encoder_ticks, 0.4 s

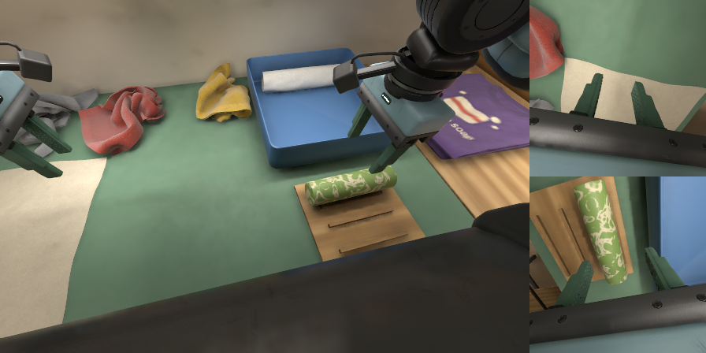R joints 140 58 -90 130 105 -95 -19, 396 -235 126, 2 0 -100, 100 3 2, 70. L joints 132 56 -82 112 100 -102 -33, 475 278 136, 1 1 -100, -100 1 -1, 40. Torso joints 306. Base. Head -12 58. Camera 212 -14 392, 52 -11 -85, -21 -98 0
3640,2708,1030,3530,3239,970,1835,70,3553,2689,1110,3325,3183,888,1669,40,306,0,0,2048,1911,2707

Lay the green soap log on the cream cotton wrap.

3607,2723,1007,3571,3209,997,1852,70,3554,2689,1110,3325,3183,887,1669,40,306,0,0,2048,1911,2706
